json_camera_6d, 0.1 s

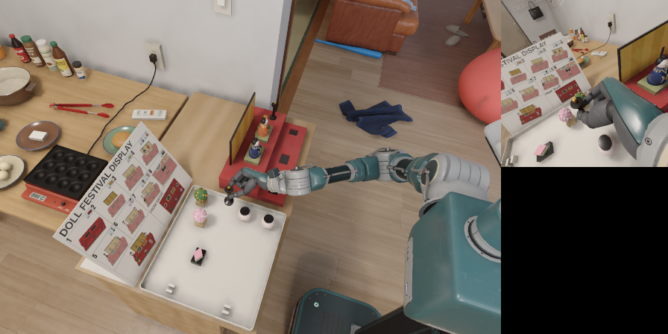R -63 81 992, -76 61 22, -45 -74 51, 0, tips 15 36 124, 16 57 125, 7 45 63, -10 42 56, -22 42 51. Base. Camera 1004, 5 -59 -81
{"arm": {"position": [-0.063, 0.081, 0.992], "rotation": [-0.474, -0.290, -0.832, -0.445, -0.736, 0.510], "gripper": 0.000, "thumb": [0.015, 0.036, 0.124], "index": [0.016, 0.057, 0.125], "middle": [0.007, 0.045, 0.063], "ring": [-0.010, 0.042, 0.056], "little": [-0.022, 0.042, 0.051]}, "base": [0.000, 0.000, 0.000]}

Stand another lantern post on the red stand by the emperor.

{"arm": {"position": [-0.037, 0.042, 1.027], "rotation": [-0.474, -0.290, -0.831, -0.445, -0.736, 0.510], "gripper": 0.000, "thumb": [0.016, 0.048, 0.120], "index": [0.018, 0.045, 0.121], "middle": [0.007, 0.045, 0.063], "ring": [-0.010, 0.042, 0.056], "little": [-0.022, 0.042, 0.051]}, "base": [0.000, 0.000, 0.000]}
